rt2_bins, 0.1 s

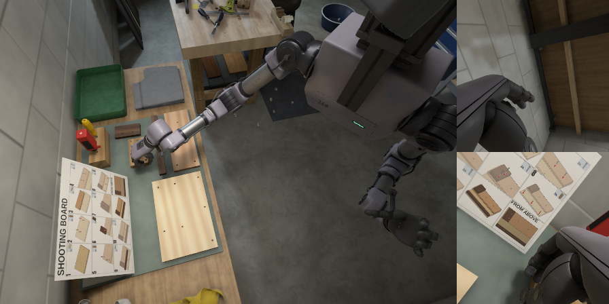R 523 -557 103, 0 0 -100, 81 -58 0, 15, tips 15 32 124, 22 62 125, 5 62 125, -11 40 66, -27 37 60. L 320 243 528, 60 -62 50, -10 -68 -73, 96, tips 15 12 123, 26 -106 124, 5 -106 125, -16 -106 122, -40 -102 103. Base. Camera 694 35 1109, -39 -30 -87, -64 76 2

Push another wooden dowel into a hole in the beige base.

0 121 115 129 128 128 128 215 128 128 128 128 128 128 128 128 128 128 128 128 128 128 128 128 128 128 128 128 128 0 128 128 128 128 128 128 128 128 128 128 128 128 128 128 128 128 128 128
